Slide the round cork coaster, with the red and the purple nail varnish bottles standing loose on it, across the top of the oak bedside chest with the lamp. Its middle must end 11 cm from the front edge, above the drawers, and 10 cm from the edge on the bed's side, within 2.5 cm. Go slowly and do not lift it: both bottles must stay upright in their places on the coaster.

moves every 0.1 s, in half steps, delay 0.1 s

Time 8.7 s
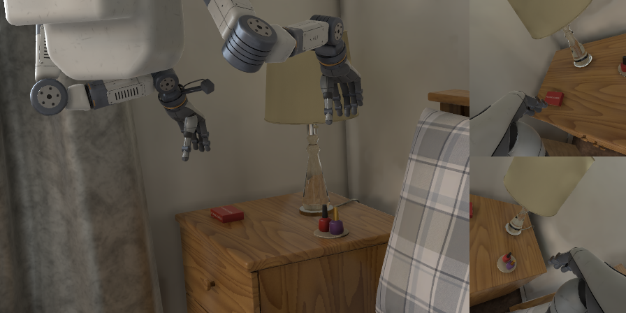C511 R552569683500600499538501592096t515488623i521606624m504606625r487607622l472604602e505521607 L470590721500600500462500408096t515512623i521394624m504394625r487393622l472396602e395547682

hold
R501508508500502500500
R503522521500504500500
R505542541500508500500
R507562560500512500500
R507574571500514500500
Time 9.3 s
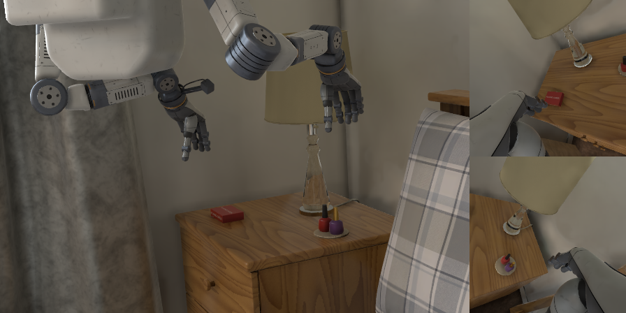C511 R553576690500600499542501591096t515488623i521606624m504606625r487607622l472604602e507525611 L470590721500600500462500408096t515512623i521394624m504394625r487393622l472396602e395547682

R507578576500516500500
R507578576502516499500e489558584
R507578576502514499500e484552588
R507578576502514499500
R507578576502516499500
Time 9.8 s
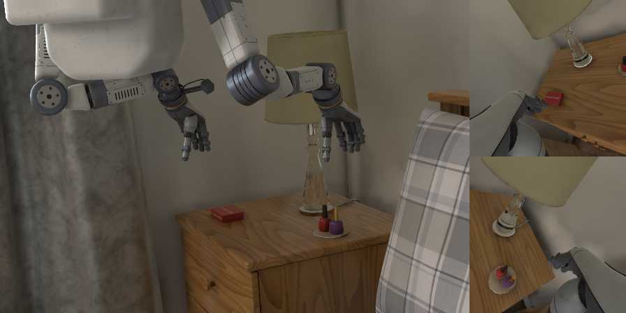C511 R555597711500600499554501584096t515488623i521606624m504606625r487607622l472604602e507540632 L470590721500600500462500408096t515512623i521394624m504394625r487393622l472396602e395546682

R506564563500512500500
R502546545500508500500
R502526523
R501510506502502499500
hold
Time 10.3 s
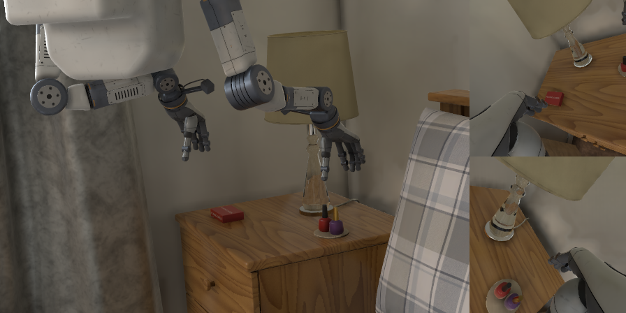C511 R556609724500600500561501580096t515488623i521606624m504606625r487607622l472604602e505546650 L470590721500600500462500408096t515512623i521394624m504394625r487393622l472396602e395546682

R500500500
hold
R500506500e498508501 L500506500e500506500
R500520500e498522501 L500520500e500520500
R500534500e498536501 L500534500e500534500
R500542500e500542500 L500542500e500542500
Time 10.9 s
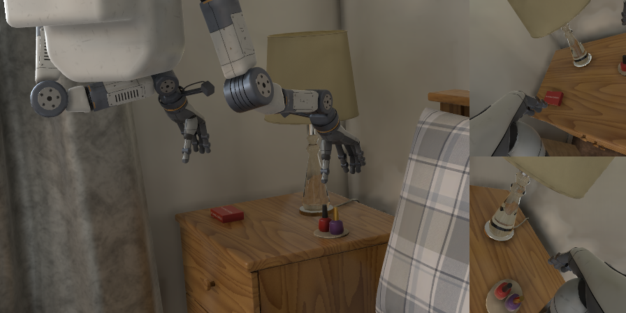C511 R556612724500600500561500579096t515488623i521606624m504606625r487607622l472604602e505548650 L470593721500600500462500408096t515512623i521394624m504394625r487393622l472396602e395548682

R500542500e500542500 L500542500e500544500
R500530500e499534498 L500530500e500534500
Re499516498 L500512500
R499502498
hold
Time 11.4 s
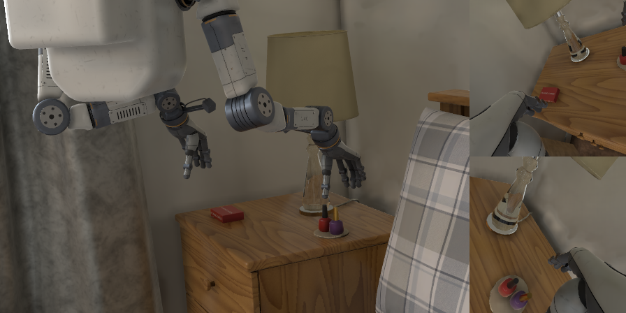C511 R556620724500600500561500579096t515488623i521606624m504606625r487607622l472604602e504557650 L470601721499600500462500408096t515512623i521394624m504394625r487393622l472396602e395558682

R500502500 L500502500
hold
R500502500
R498518501500502500500
R496536502
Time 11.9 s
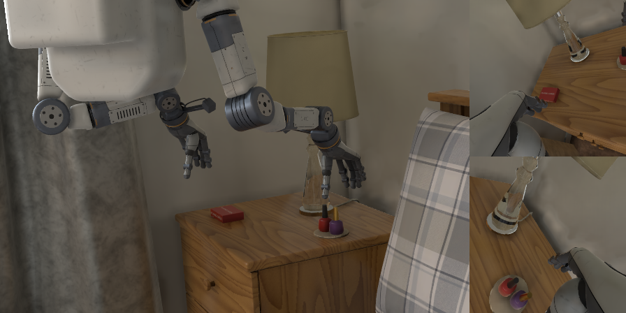C511 R556621724500600500561500579096t515488623i521606624m504606625r487607622l472604602e504557650 L470601721500600500462500408096t515512623i521394624m504394625r487393622l472396602e395557682

R493558503
R495574502
R496578502
R498572501
R498556501
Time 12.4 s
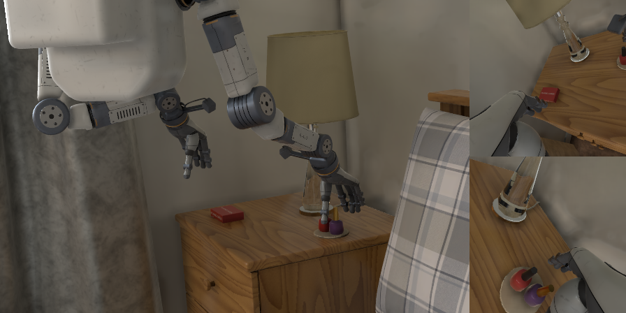C511 R555639724500600500561500579096t515488623i521606624m504606625r487607622l472604602e505557657 L470601721500600500462500408096t515512623i521394624m504394625r487393622l472396602e395557682

R500536500
R500524500
R500518500
R500512500
R500506500
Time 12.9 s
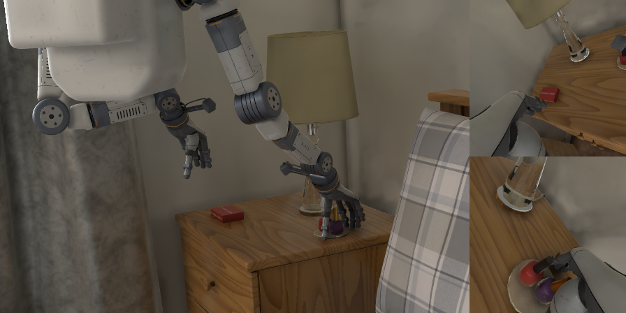C511 R555647725500600500561500579096t515488623i521606624m504606625r487607622l472604602e509556664 L470601721500600500462500408096t515512623i521394624m504394625r487393622l472396602e395557682

hold
R499504498498502501500
hold
R497504497498500501500
Rm499502500
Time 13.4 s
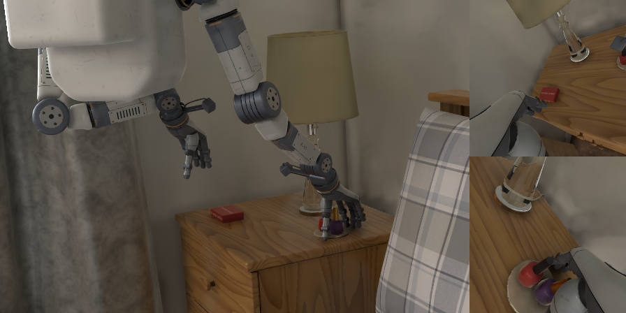C511 R555647725501600501562499579096t515488623i521606624m504605625r487607622l472604602e509556665 L470601721500600500462500408096t515512623i521394624m504394625r487393622l472396602e395557682

Rt500505501i500495501m500494500r500494500l500496502
R499504498497500503500t500511501i500488501m500488500r500488500l500491505
Rt500508501i500493501r500489500
Rt500506500i500496500m500494501r500495500
Rt500502500m500499501r500498500
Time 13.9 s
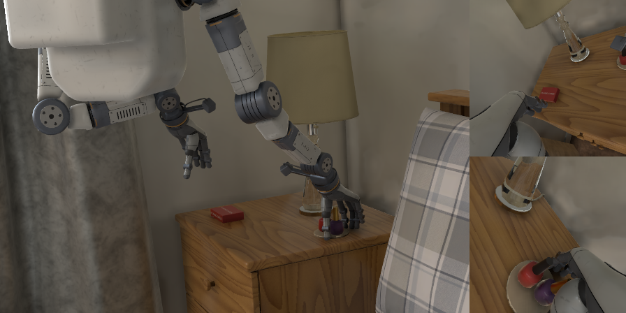C511 R555647725501600500561499579085t515497624i521596626m504598625r488595622l472596607e509555665 L470601721500600500462500408096t515512623i521394624m504394625r487393622l472396602e395557682

R494506496t500506501i500497500m500497501
R493506494497500503500t500508501i500496500m500496500
R489506494r500496500l501497501
R483506492i500496501
R476504491i500494501m500496501l500497501
R471506489t502504500i500492501r500498500l500498501
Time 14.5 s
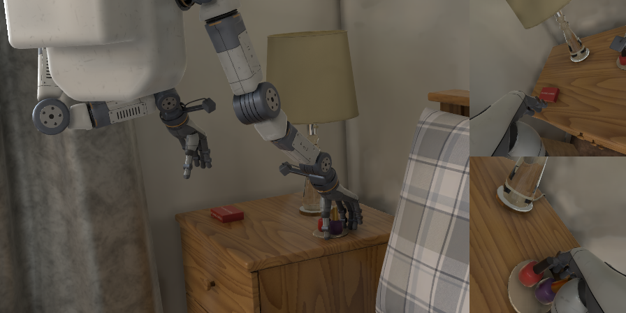C511 R554647724500600500561500579079t514502625i521596625m504596625r488591622l473593608e508556664 L470601721500600500462500408096t515512623i521394624m504394625r487393622l472396602e395557682

R468506486
R465506485
R462506484t501505500r500499500
R462506484i500495500l500499500
R462506484t500503500
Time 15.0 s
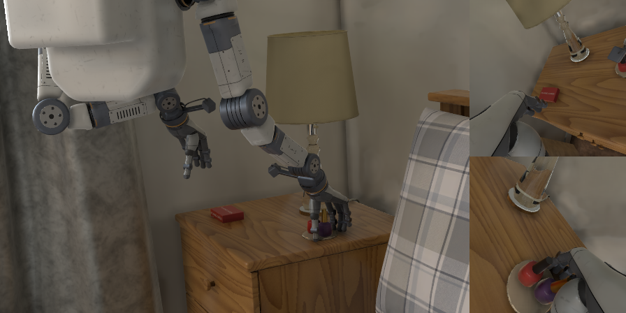C511 R546647722500600500561500579077t515502625i521594625m504595625r488589622l472591609e501558659 L470601721500600500462500408096t515512623i521394624m504394625r487393622l472396602e395557682

R463506486t500502500i500496500
R463506486t500501500m500499500
R462506484t500500501i500497501
R464506483
R463504486t501500500i500498500
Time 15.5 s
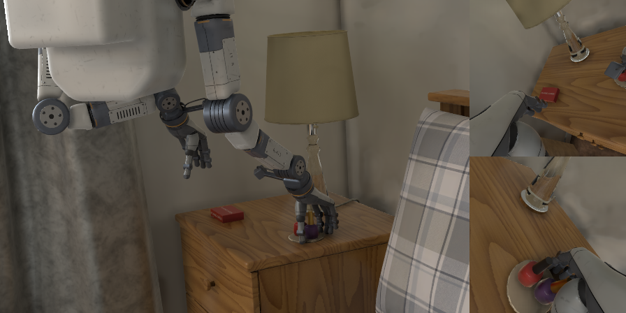C511 R538647719500600500561500579078t515501624i521594625m504596625r488589622l472590609e492559655 L470601721500600500462500408096t515512623i521394624m504394625r487393622l472396602e395557682

R463504486t501503500i500495500
R465506485t501506500i500493501m501498500
R465506485i500494501
R465504485496498502500t500504500i500496501
R462504484t500501500m500499500
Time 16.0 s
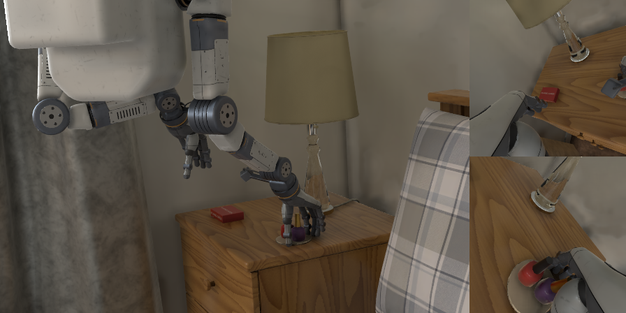C511 R529647716500600501561500579077t515503625i521595625m504594625r488589622l472590609e484559652 L470601721500600500462500408096t515512623i521394624m504394625r487393622l472396602e395557682

R463506486i500496500
R500500500500500500500t501500500m500501500
hold
Rt500501500m500499500
Rt500503500m500498500r500498500l500499501
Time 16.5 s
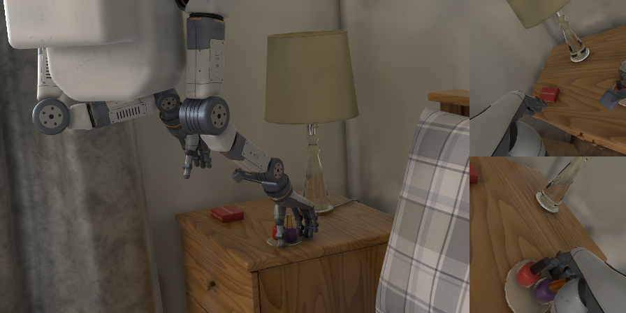C511 R525646715500600500561500579077t515502624i521592625m504595625r488589622l472590609e481558651 L470601721500600500462500408096t515512623i521394624m504394625r487393622l472396602e395557682

hold
Ri500498500
Rt500502500l500499500e508500494
Re522500486
Rt500501500e530500480
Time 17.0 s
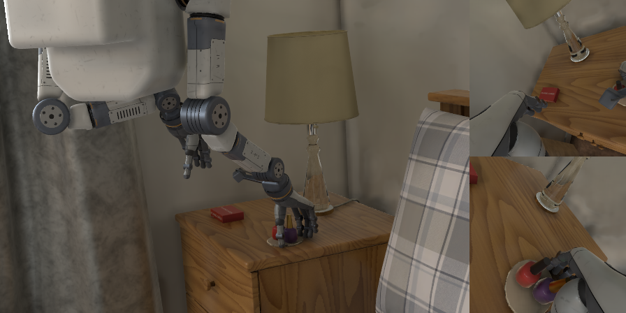C511 R525646715500600500561500579075t515502624i521592625m504593625r488587622l472589609e482558650 L470601721500600500462500408096t515512623i521394624m504394625r487393622l472396602e395557682

R501500502e535498480
Re536498482
Re538496483
Re542496486
Re543494488
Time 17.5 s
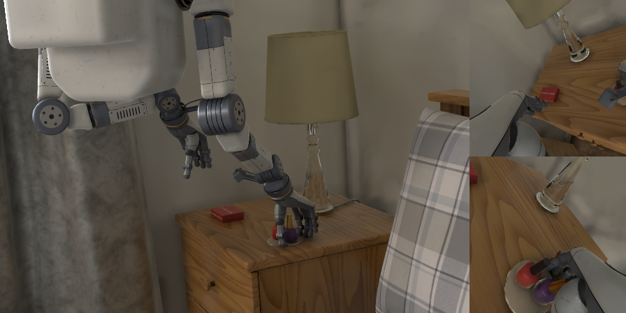C511 R525646715500600500561500579075t515502624i521591625m504593625r488587622l472589609e491558645 L470601721500600500462500408096t515512623i521394624m504394625r487393622l472396602e395557682

R501500502e544492491
Re546492495
Re548490499
hold
Re514498502
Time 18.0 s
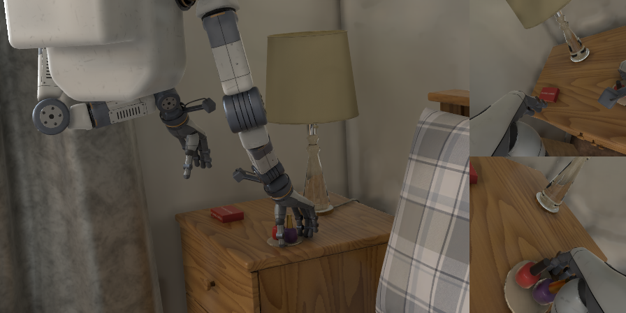C511 R525646715500600500561500579075t515502624i521591625m504593625r488587622l472589609e503556643 L470601721500600500462500408096t515512623i521394624m504394625r487393622l472396602e395557682

R500502500
R498502501
R496502500
R492502497
R487502495
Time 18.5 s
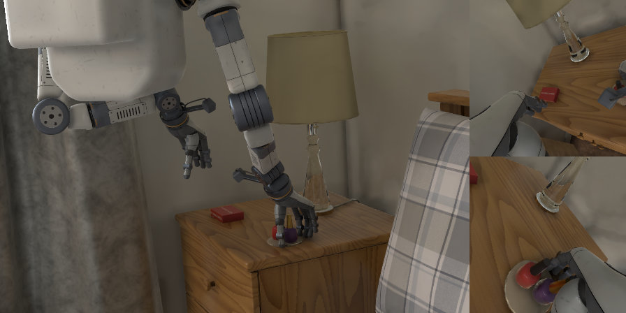C511 R525647715500600500561500579075t515502624i521591625m504593625r488587622l472589609e505555643 L470601721500600500462500408096t515512623i521394624m504394625r487393622l472396602e395557682

R482502495
R480502494
R479502492
R479502492
R480502494
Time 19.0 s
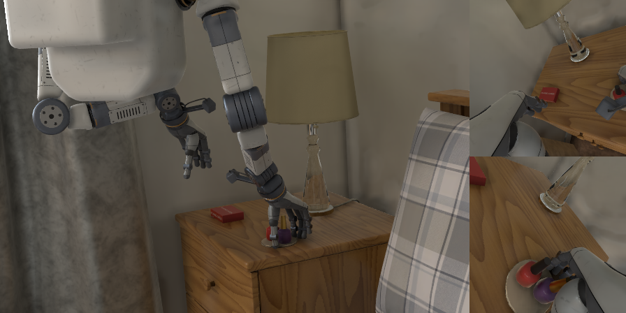C511 R521647714500600500561500579075t515502624i521592625m504593625r488587622l472589609e501556641 L470601721500600500462500408096t515512623i521394624m504394625r487393622l472396602e395557682

R482502495
R485502496
R489502496
R494502496
hold
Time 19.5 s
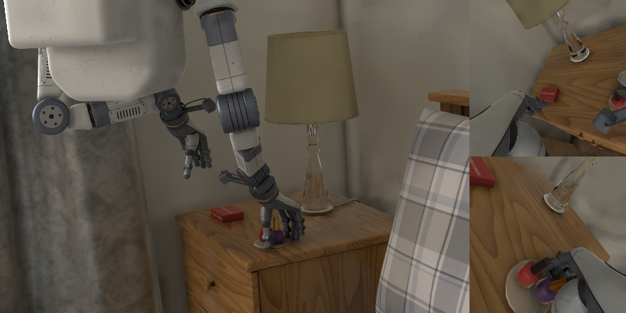C511 R516647712500600500561500579075t515502624i521592625m504593625r488587622l472589609e498556640 L470601721500600500462500408096t515512623i521394624m504394625r487393622l472396602e395557682

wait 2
Ri500499500
R500500500498500501500t500499500i500501500
R500498500t500497500i500502500m500503500r500503500l500501500
R500496500t500495500i500504500m500505500r500505500l500502500
R500488500t500489500i500510500m500511500r500515500l500512495
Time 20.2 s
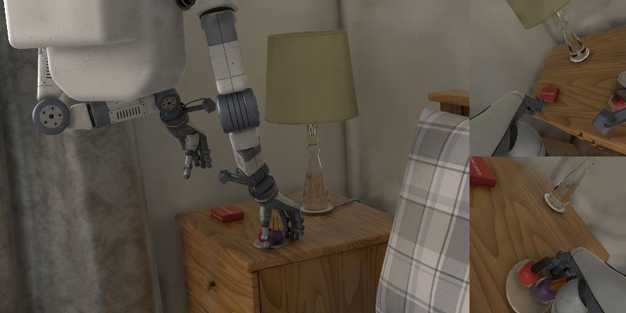C511 R516646712500600500561501579077t515501624i521594625m504593625r488588622l472589609e498556639 L470601721500600500462500408096t515512623i521394624m504394625r487393622l472396602e395557682

R501474502t500488499i500512499m500511500r500514500l500514493
R502450504i500507499r500510500
R501428502r500506500
R502412499e534476459
R509404496i500499500l499504498e539472461
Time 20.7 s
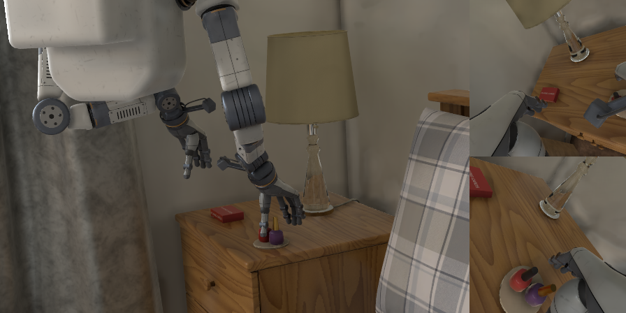C511 R516636712500600500561500579096t514488623i521607624m504606625r488605622l473601604e502553634 L470601721500600500462500408096t515512623i521394624m504394625r487393622l472396602e395557682

R526416489t501500500e544468465
R541432484e550466469
R549450483
R546466484
R528482490
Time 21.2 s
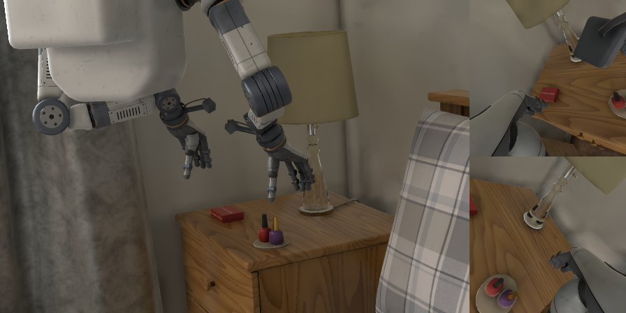C511 R524615709500600500561501579096t515488623i521606624m504606625r488607622l472604602e514544625 L470601721500600500462500408096t515512623i521394624m504394625r487393622l472396602e395558682

hold
hold
hold
hold
hold
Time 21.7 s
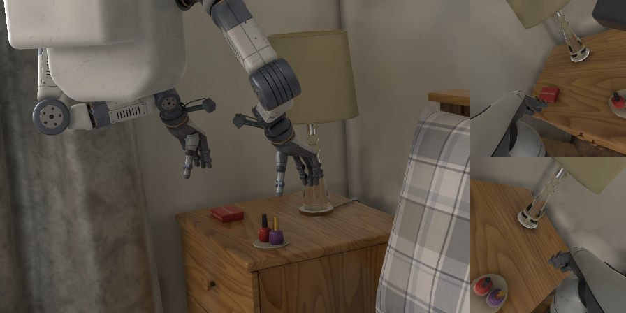C511 R528613707500600499561501579096t515488623i521606624m504606625r488607622l472604602e517542623 L470601721500600500462500408096t515512623i521394624m504394625r487393622l472396602e395558682

hold
hold
hold
hold
hold
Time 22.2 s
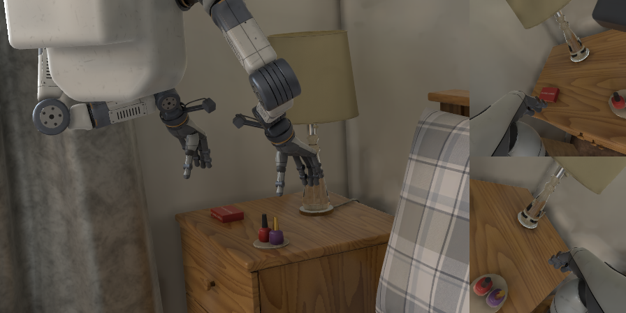C511 R528613707500600499561501579096t515488623i521606624m504606625r488607622l472604602e517542623 L470601721500600500462500408096t515512623i521394624m504394625r487393622l472396602e395558682

done
